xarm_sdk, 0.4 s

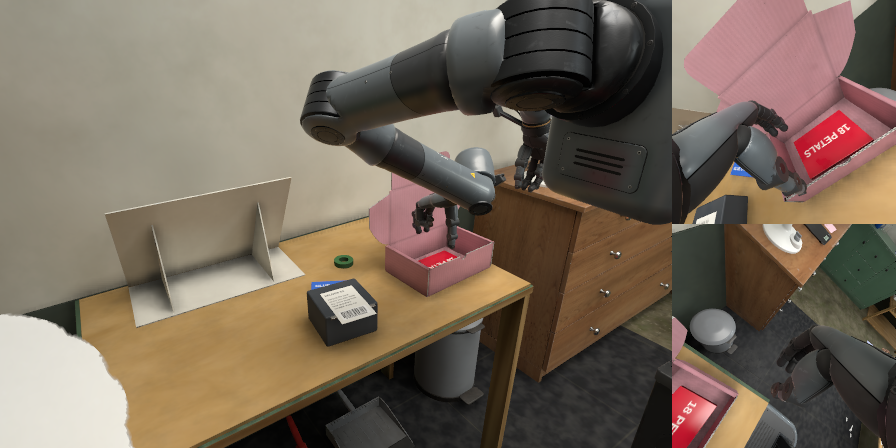R 449 -245 236, -4 34 -94, 10 -93 -34, 26, tips 16 26 124, 25 68 125, 6 68 125, -13 41 66. L 473 4 146, 2 -1 -100, -100 -9 -2, 79, tips 17 2 124, 28 -92 125, 6 -96 125, -13 -41 67. Base. Camera -236 614 592, 82 -40 -41, -45 -89 -3
right.set_servo_cartesian([448.6, -244.9, 235.8, -160.1, 0.4, 6.4])
right.set_gripper_position(227)
right.move_thumb(16.3, 25.7, 123.5)
right.move_index(25.4, 68.0, 124.7)
right.move_middle(5.6, 67.8, 124.6)
right.move_ring(-13.1, 40.6, 66.5)
left.set_servo_cartesian([472.6, 4.5, 146.4, -179.0, -0.4, -85.0])
left.set_gripper_position(702)
left.move_thumb(17.1, 2.0, 123.9)
left.move_index(27.7, -91.7, 125.2)
left.move_middle(5.6, -95.8, 124.8)
left.move_ring(-13.1, -40.5, 66.5)
base.move(0.0, 0.0, 0.0)

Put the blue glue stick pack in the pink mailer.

right.set_servo_cartesian([448.4, -244.4, 236.0, -160.2, 0.4, 6.4])
right.set_gripper_position(225)
right.move_thumb(16.5, 26.0, 123.0)
right.move_index(25.8, 67.5, 124.7)
right.move_middle(5.6, 68.0, 124.7)
right.move_ring(-13.4, 40.5, 65.8)
left.set_servo_cartesian([447.8, 108.2, 146.5, -180.3, -3.3, -92.4])
left.set_gripper_position(592)
left.move_thumb(17.1, -4.7, 123.9)
left.move_index(27.3, -88.1, 123.9)
left.move_middle(5.6, -89.0, 123.8)
left.move_ring(-12.9, -40.6, 66.4)
